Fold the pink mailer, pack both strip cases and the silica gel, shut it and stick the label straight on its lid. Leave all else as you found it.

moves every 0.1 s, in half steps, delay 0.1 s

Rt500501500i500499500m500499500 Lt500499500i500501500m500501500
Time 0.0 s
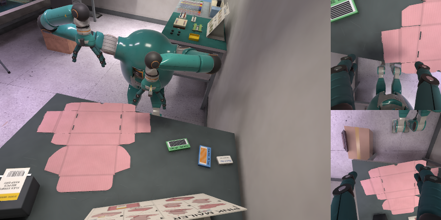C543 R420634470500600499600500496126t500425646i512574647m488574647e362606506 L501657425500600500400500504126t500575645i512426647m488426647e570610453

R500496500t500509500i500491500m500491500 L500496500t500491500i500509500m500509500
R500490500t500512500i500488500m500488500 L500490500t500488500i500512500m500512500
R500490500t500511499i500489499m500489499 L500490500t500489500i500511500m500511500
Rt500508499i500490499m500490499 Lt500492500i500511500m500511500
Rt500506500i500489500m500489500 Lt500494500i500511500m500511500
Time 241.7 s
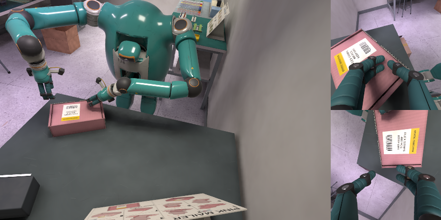C543 R392644417495598517527517405045t500468646i512531646m488531647e354592470 L430668433427565521542517589006t500512646i512489646m488490646e547625424

R500502500
L500508498t500504500i500496500m500490503
L500502498t500512500i500488500m500480502
L502490498t500519499i500481500m500469500
L507472495t500515500m500469499
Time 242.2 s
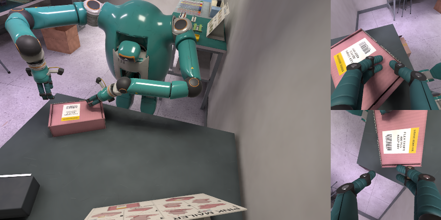C543 R392644417495598517527517405045t500468646i512531646m488531647e354591470 L430668433428566521542516589021t500519646i512483646m488480648e547625424

L515458493m500490499
L526458489m500504499
L539462482m500510500
L559468470
L578476462e573472510
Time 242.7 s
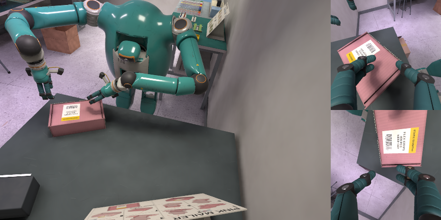C543 R392644417495599517527517405045t500468646i512531646m488531647e354591470 L437658430428566521541516590046t500531646i512470647m488467647e552620423

L588478460
L590478458
L588478458
L588480458
L588478458
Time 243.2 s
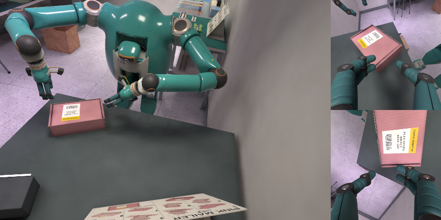C543 R392644417495599516527517405045t500468646i512531646m488531647e353591470 L460651419428566521541516590045t500531646i512470647m488469647e572613428

L582480459
L550488476
L517498491
L500502500
hold
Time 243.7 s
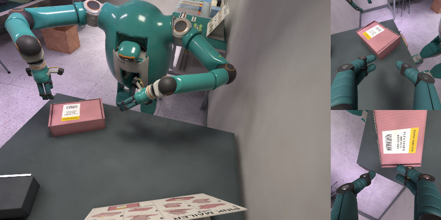C543 R392644417495598517527517405045t500468646i512531646m488531647e353592470 L474648412428566522541516590045t500531646i512470647m488469647e583610434

hold
hold
L500502500
hold
hold
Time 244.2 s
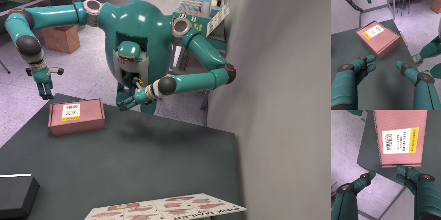C543 R392644417495598517527517405045t500468646i512531646m488531647e353592470 L474648412428566522542516590045t500531646i512470647m488469647e582610434

hold
hold
hold
hold
hold
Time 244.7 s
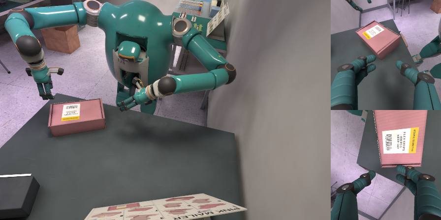C543 R392644417495598517527517405045t500468646i512531646m488531647e353592470 L474648412428566522542516590045t500531646i512470647m488469647e582610434

done
